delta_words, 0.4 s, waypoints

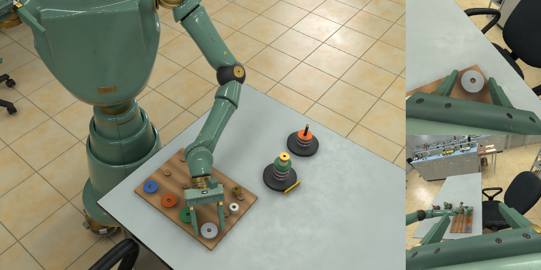R -394 525 738, 74 48 -46, -51 -4 -86, 110. L 18 1074 601, 15 61 -78, -98 -1 -20, 67. Base. Camera 1106, 0 74 67, 100 0 0

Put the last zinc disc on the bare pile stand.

R away 1 tipaway 0 L right 0 ccw 1 close 39 B500500500
